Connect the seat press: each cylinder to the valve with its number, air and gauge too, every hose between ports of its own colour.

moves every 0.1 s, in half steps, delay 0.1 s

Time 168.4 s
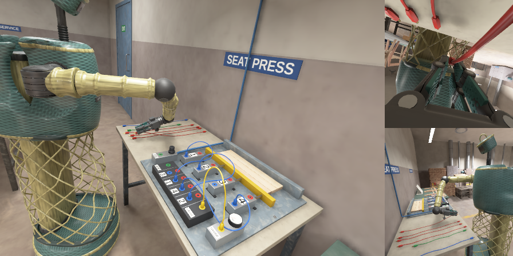C522 R418637554418534454549500413014e467550484

R504416499508508485500e498416457
R504416499509510483500e494414457
R503416496509510483500e490416456
R505414497509508483500e486416456
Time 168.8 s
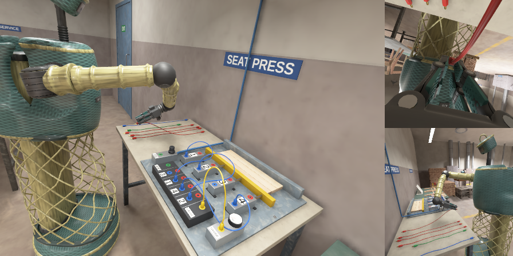C522 R419619554421547462543500410014e466531474

R504416499507508483500e482416457
R504418499507510483500e480420459
R504418499506510485500e476422458
R505428497506508485500e475430462
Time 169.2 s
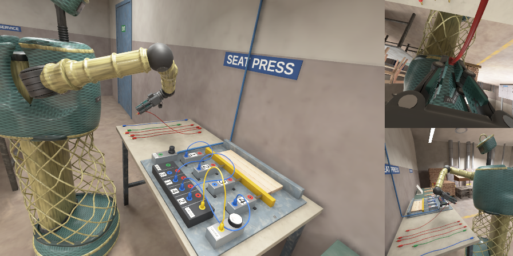C522 R420600553426560470537500407014e462512465

R503444496504506488500e480448471
R502462500503504492500
R502484500
hold
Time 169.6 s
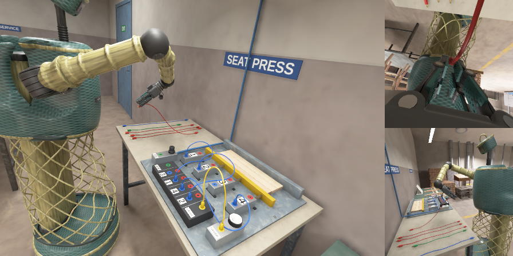C522 R421589553430567475533500406014e458499458

hold
hold
hold
hold
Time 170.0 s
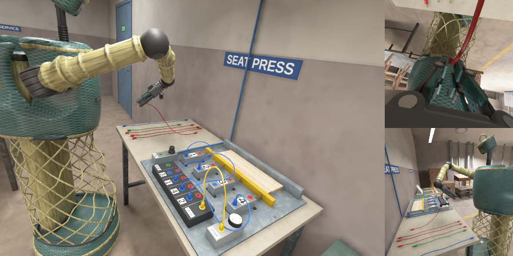C522 R421589552430567475533500406014e458499458

hold
R502472500501504492500
R504438501504508486500e472444472
R505412497505512481500e458424457
R507400493505512477500e448416454
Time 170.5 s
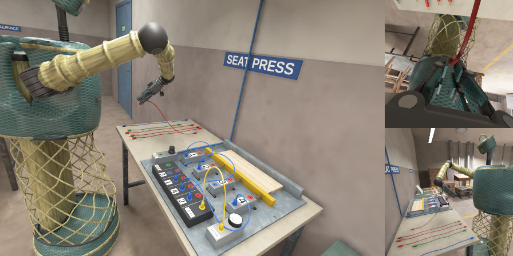C522 R422583553433571478530500405014e455493455

R518396490506512475500e443416451
R528400488505512477500e445426449
R544414478505512481500e451444450
R559436468502512484500e463464450
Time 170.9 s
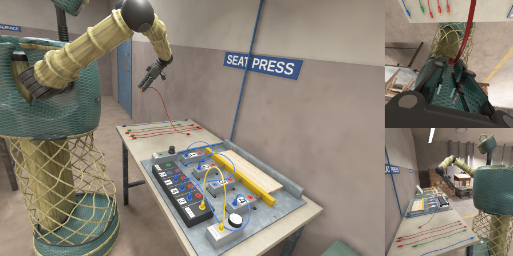C522 R426560550445583488521500402014e443475444

R579468459501512490500e481490453
R587502456501512494500e498512459
R587532458500512498500e513528468
R585550458498512500500e520536473
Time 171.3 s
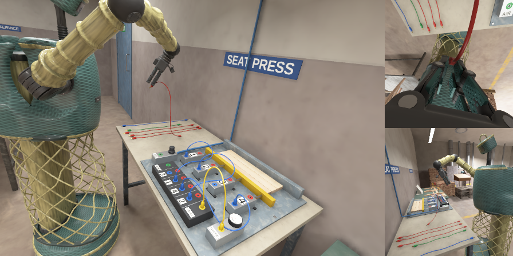C522 R442553542452587495511500401014e438472433

R581562459498512502500e526542477
R579566461500510502500e525544479
R575568460500510502500e525544481
R573568458500512502500e523546479
